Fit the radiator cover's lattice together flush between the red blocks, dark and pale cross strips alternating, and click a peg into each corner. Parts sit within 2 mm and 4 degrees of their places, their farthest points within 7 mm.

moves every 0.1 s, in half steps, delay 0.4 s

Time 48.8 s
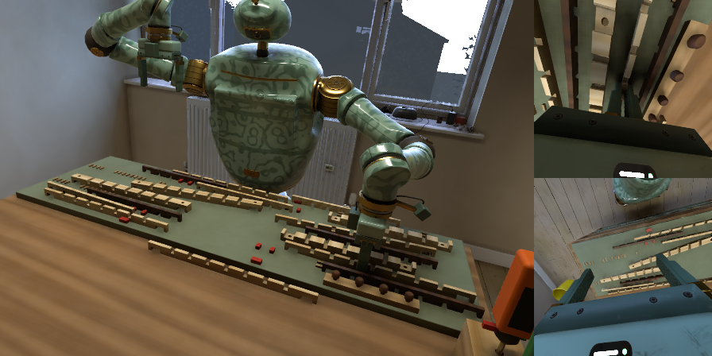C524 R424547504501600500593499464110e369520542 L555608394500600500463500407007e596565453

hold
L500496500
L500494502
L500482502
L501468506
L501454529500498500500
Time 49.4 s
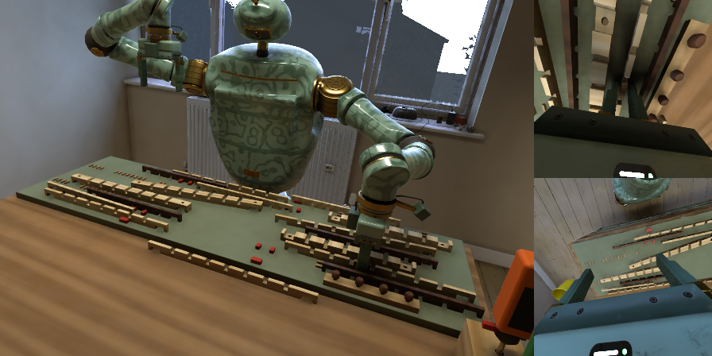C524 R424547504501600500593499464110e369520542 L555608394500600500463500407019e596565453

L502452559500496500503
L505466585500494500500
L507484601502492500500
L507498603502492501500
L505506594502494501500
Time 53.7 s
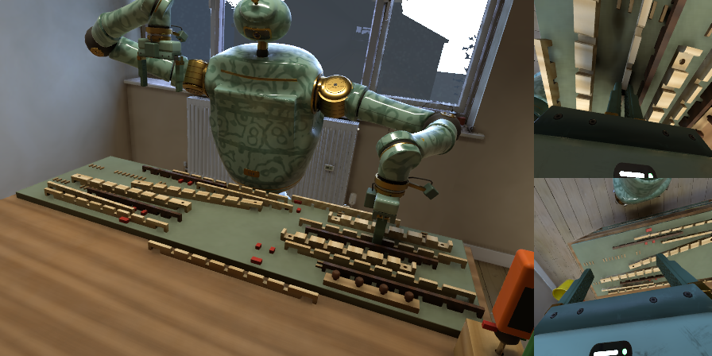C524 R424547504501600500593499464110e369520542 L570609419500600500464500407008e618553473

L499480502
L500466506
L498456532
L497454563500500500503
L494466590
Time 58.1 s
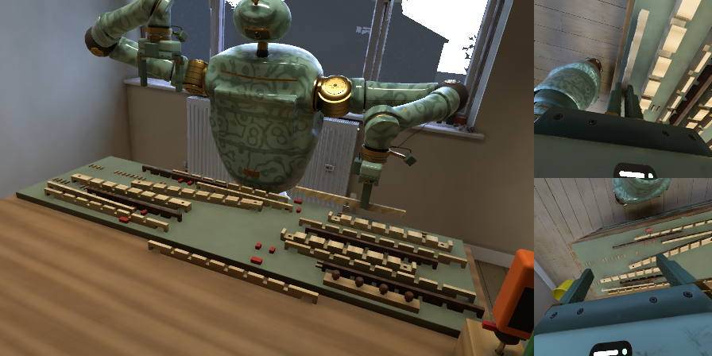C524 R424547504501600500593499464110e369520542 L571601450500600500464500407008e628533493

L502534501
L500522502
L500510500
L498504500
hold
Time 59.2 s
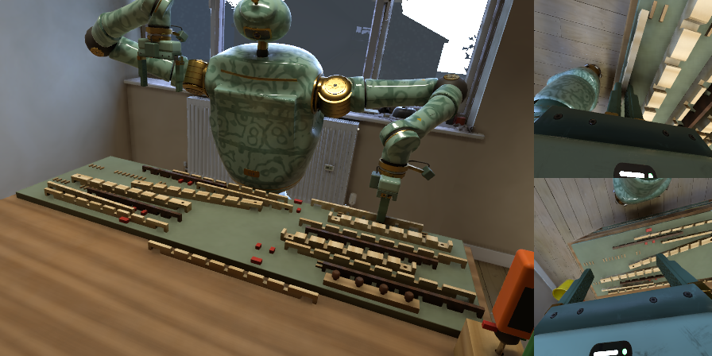C524 R424547504501600500593499464110e369520542 L581609447500600500464500407008e629531496

R527528467500534500500 L500482500
R530530464500536500500 L498464499e502498508
R530530464498536500500 L487444489e501506498
R530532464498536500500 L471432476500500500511
R530532462500536498500 L448438457
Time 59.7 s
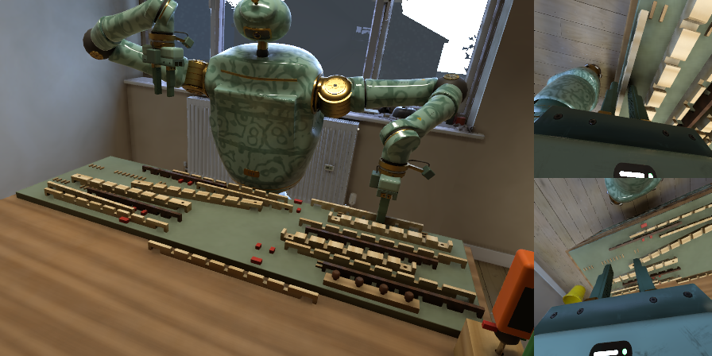C524 R428551499500600500586500449035e370521536 L581608447500600500464500407020e629531496

R530532462500538498500 L430450443
R529532460500538500500 L419464434
R530532462498536500500 L419472432
R530532464498536500500 L422476435
R530530464498536500500 L426478442
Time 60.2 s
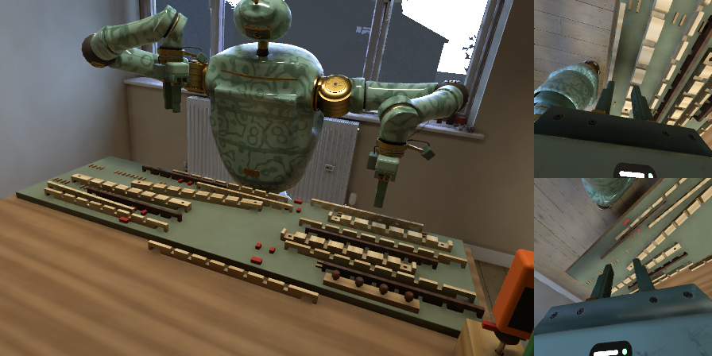C524 R436560489501600500564500423035e375525523 L573594440500600500464500407031e628534491

R530530462500538498500 L443482454
R530532462500538498500 L464488470
R530532464500536500500e530534462 L482494486
R532532463498536500500
R532536463498536500500
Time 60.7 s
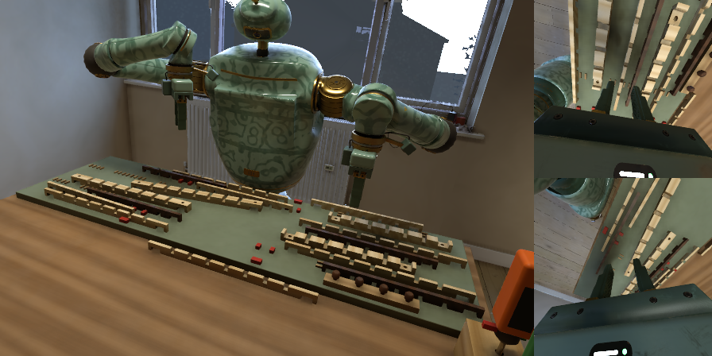C524 R444569479500600500535500406035e381531511 L554586424500600500463500407031e612555465

R530544464498536500500
R528562464500536498500
R527580467500534498500
R520588474498524500500
R513586484498514500500
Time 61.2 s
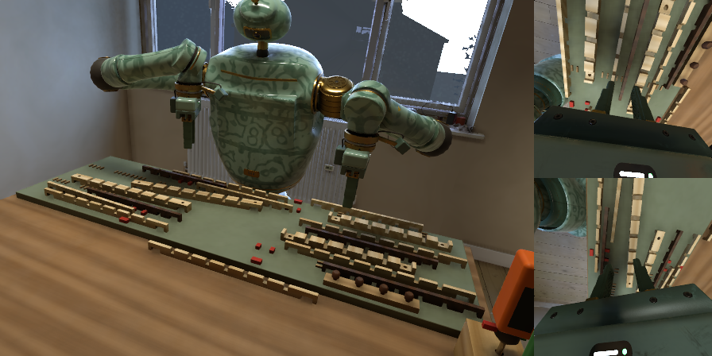C524 R452578469500600500502500400035e389539502 L550585421500600500464500407031e606555459

R507568494498508500500
R502546500e501538506
R500522500
hold
hold
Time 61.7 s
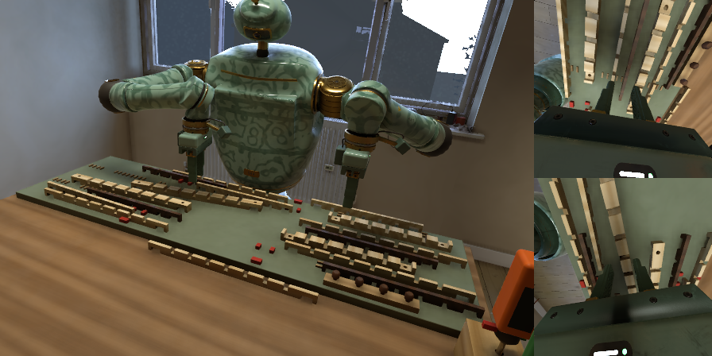C524 R457600462500600500479500402035e395552497 L550585421500600500464500407031e606555459

hold
hold
hold
R500496502
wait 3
R498514500
R496530499
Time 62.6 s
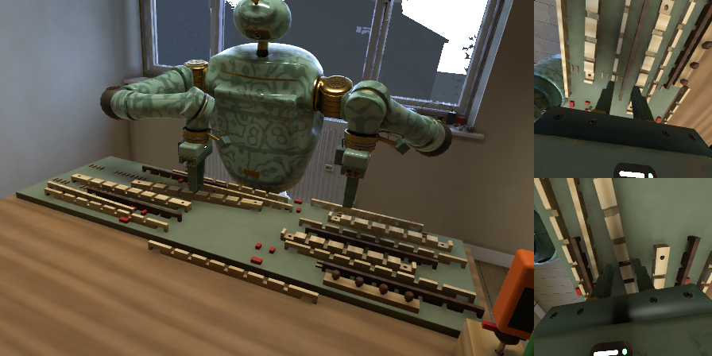C524 R457604462500600500478500402035e396557498 L550585421500600500463500407031e606555459

R496532499
R498526500
R500514500
R500506502
hold
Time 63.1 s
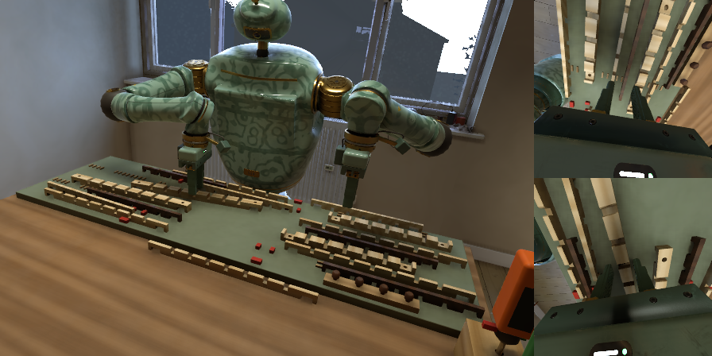C524 R457608462500600500478500402035e396559498 L550585421500600500463500407031e606555459

hold
R500500500500500500464
hold
hold
hold
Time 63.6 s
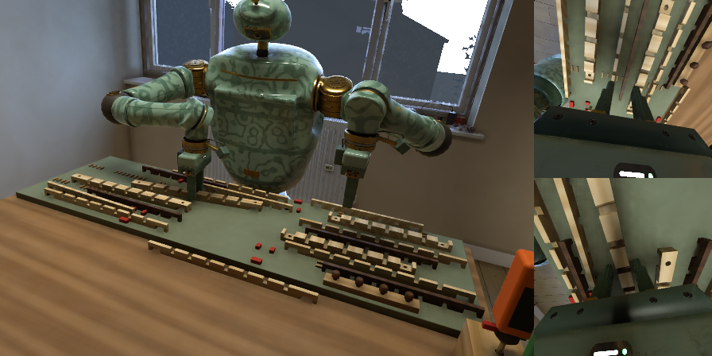C524 R457610462499600500479500402035e396561499 L550585421500600500463500407031e606555459

R500496500
R500484502
R498468500
R486456493
R467452482500502500500
R440464466502504500500
R418480454500506500500
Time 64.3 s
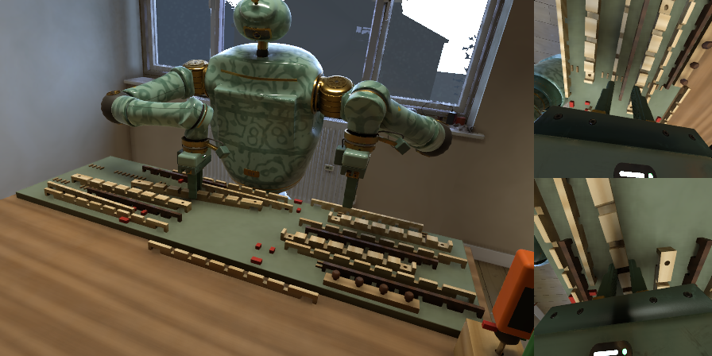C524 R457609462499600500479500402021e396560499 L550586421500600500463500407031e606555459

R406492447500506500500e471490524
R404496446500506500500
R404498446498508500500
R404498448498508500500
R404498446499506502500
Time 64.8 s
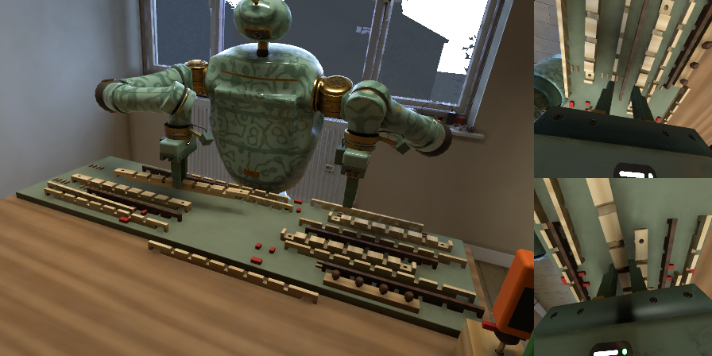C524 R445600455500600500476500403021e391553501 L550585421500600500463500407031e606555459

R404498446499506502500
R404498446498506500500
R406500447498506500500
R411504448499506502500
R420510454499506502500
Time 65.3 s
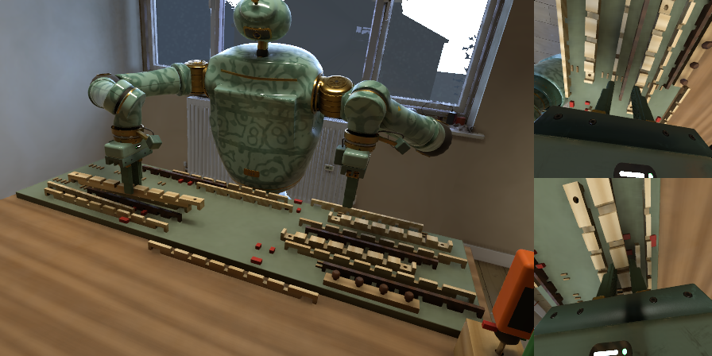C524 R419600441500600501470501405021e386550504 L550585421500600500464500407031e606555459

R444518467
R468522481499502502500
R488516493
hold
hold
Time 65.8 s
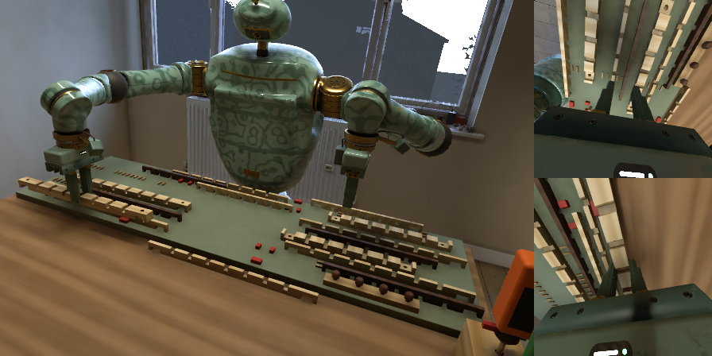C524 R395601428500600501465501406021e392547500 L550585421500600500464500407031e606555459

R500498502
R500502502
R500516502
R500530502
R500540502
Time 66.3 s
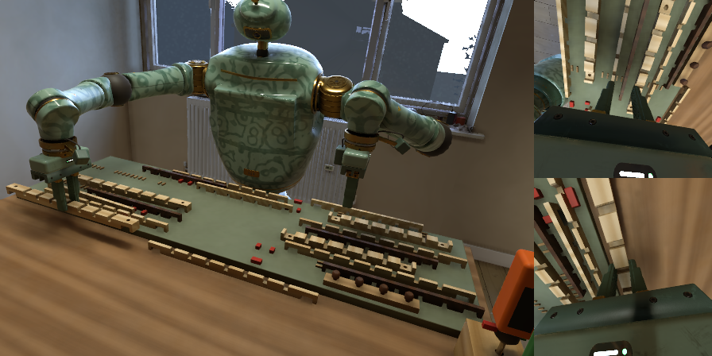C524 R391605426499600500464500407021e394548498 L550585421500600500463500407031e606555459

R499542502
R500532502
R500520502
R500508500500500500500
hold
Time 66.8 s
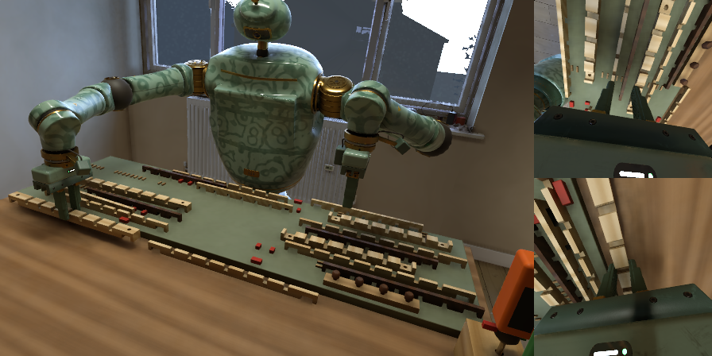C524 R391612426499600501464500407021e395551498 L550586421500600500463500407031e606555459

hold
hold
R500502500500500500511
R500500500
hold
R500494502
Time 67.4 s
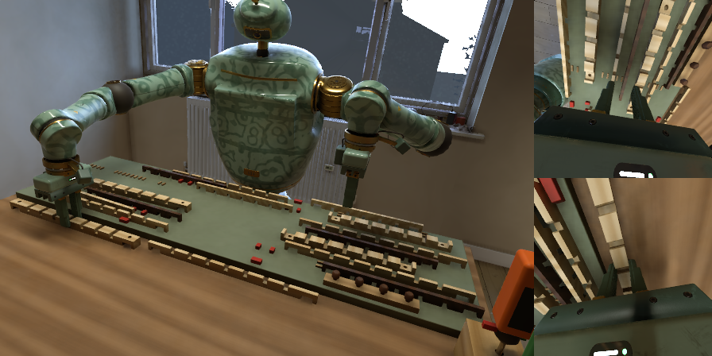C524 R391615426499600501464500407021e396554497 L550585421500600500463500407031e606555459

R500480502
R500468502
R503452503
R508440508500500500489e487476507
R532444527
